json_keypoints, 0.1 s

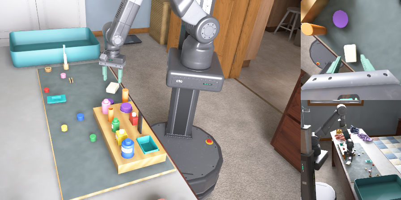R 162 -381 781, 0 0 -100, -14 -99 0, 61. Base. Camera 1246 -162 1400, -83 -3 -55, -8 99 8
{"arm": {"points": [161.7, -381.6, 900.6, 167.6, -341.1, 780.8, 156.1, -421.1, 780.4]}, "base": [0.0, 0.0, 0.000]}

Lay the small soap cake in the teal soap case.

{"arm": {"points": [161.4, -381.4, 893.4, 167.0, -341.2, 773.5, 155.6, -421.2, 773.3]}, "base": [-0.1, 0.0, 0.000]}
